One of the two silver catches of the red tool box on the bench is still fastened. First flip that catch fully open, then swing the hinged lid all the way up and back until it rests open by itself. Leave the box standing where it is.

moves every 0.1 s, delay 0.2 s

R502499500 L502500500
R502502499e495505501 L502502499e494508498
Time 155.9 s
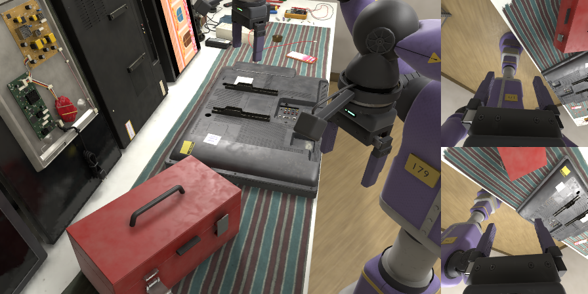C539 R517585429500600500452500588068e569552445 L545586341500600500451500587068e597551320

R502508499e493516504 L502508499e490520492
R502515499e491525505 L502515500e487532490
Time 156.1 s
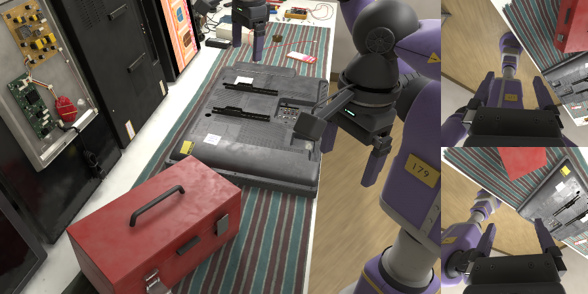C539 R517585429500600500452500588068e569552445 L545586341500600500451500587068e597551320

R502521499e491531506 L502521499e486538490
R502525500e492532506 L502526499e487540490
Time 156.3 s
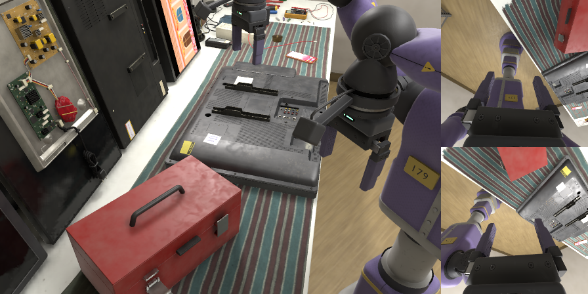C539 R517588429500600500452500587068e568555446 L545589341500600500451500587068e595555318

R502524500e493530504 L503526500e489537493
R503522500e494527502 L503523500e490533496
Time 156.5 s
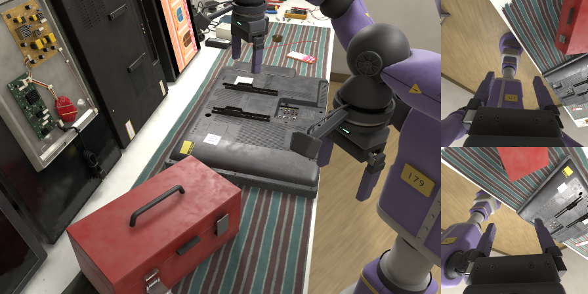C539 R516593429500600500452500588068e567562448 L545594341500600500451500587068e592563315

R503520500e495524500 L503520500e491530499
R503519500e495524499 L502520500e491530500
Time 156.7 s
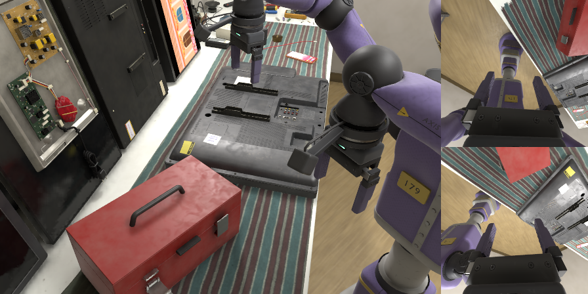C539 R516598429500600500452500588068e566569449 L545600341500600500451500587068e590571313

R502520499e494525500 L502520499e491531500
R502520499e494524500 L502519499e493528500
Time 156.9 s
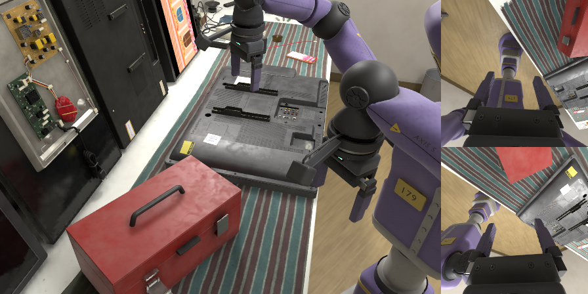C539 R517603429500600500452500587068e565574450 L545604341500600500451500587068e589578312

R503518500e495523499 L502518500e495523501
R503513500e496520497 L503514500e497518503
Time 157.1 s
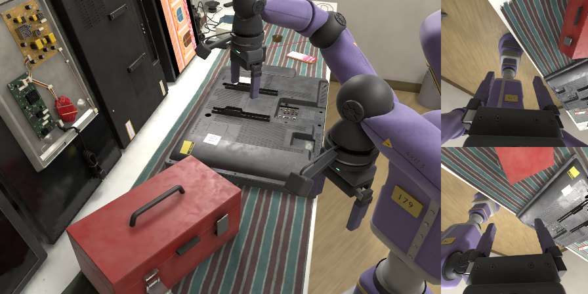C539 R516608429500600500452500588068e565580450 L545609341500600500451500587068e587584312

R503506500e496513496 L503507500e498511504
hold
